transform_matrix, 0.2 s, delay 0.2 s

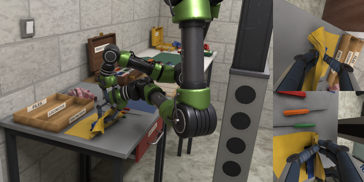R 419 -54 886, -43 0 -90, -90 0 43, 0, tips 0 -5 142, 12 7 144, -12 6 144. L 413 82 866, 50 10 -86, 85 16 51, 0, tips 0 14 144, 12 2 146, -12 3 145. Base. Camera -102 1063 1381, 34 -88 -33, -93 -37 5
right matrix: 0.001 -0.904 -0.428 0.419 -1.000 0.001 -0.005 -0.054 0.005 0.428 -0.904 0.886; gripper: 0.000; thumb: 0.000 -0.005 0.142; index: 0.012 0.007 0.144; middle: -0.012 0.006 0.144
left matrix: -0.191 0.847 0.497 0.413 0.982 0.160 0.104 0.082 0.009 0.508 -0.862 0.866; gripper: 0.000; thumb: 0.000 0.014 0.144; index: 0.012 0.002 0.146; middle: -0.012 0.003 0.145
base: 0.000 0.000 0.000

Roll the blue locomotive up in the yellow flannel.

right matrix: 0.005 -0.870 -0.493 0.434 -1.000 -0.005 -0.003 -0.056 0.000 0.493 -0.870 0.881; thumb: 0.000 0.000 0.139; index: 0.012 0.001 0.142; middle: -0.012 0.001 0.142
left matrix: -0.147 0.949 0.280 0.426 0.989 0.139 0.047 0.083 0.006 0.284 -0.959 0.869; thumb: 0.000 0.002 0.139; index: 0.012 0.011 0.141; middle: -0.012 0.012 0.140
